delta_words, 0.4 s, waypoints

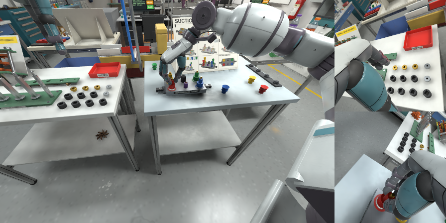R 24 298 509, 2 100 0, -99 2 -14, 7, tips 20 44 152, 34 72 154, 8 70 153. L -333 112 410, 0 100 0, 62 0 -78, 119, tips 22 14 152, 30 -130 154, 6 -130 154. Base. Camera 377, 0 71 71, 100 0 0

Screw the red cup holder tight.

R left 1 near 2 tipaway 1 cw 39 tipleft 1 close 7t504522492i497489496m500494497 L right 0 B500500500
